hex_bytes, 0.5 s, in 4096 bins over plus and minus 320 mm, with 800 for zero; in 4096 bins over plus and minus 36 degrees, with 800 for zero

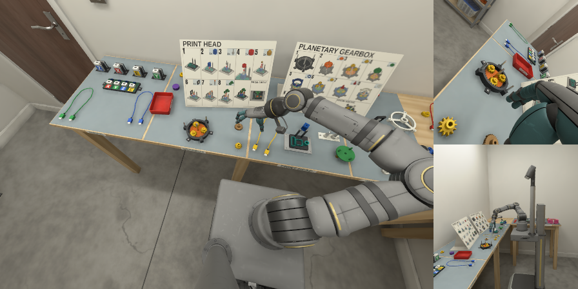R 132 549 374, -3 100 3, -92 -3 40, 81, tips 12 -13 102, 18 91 104, 4 91 104. Base. Camera 686, 0 89 46, 100 0 0

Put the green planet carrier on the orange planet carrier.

72C5947858307E1C98000800800800800800800800800800800800800
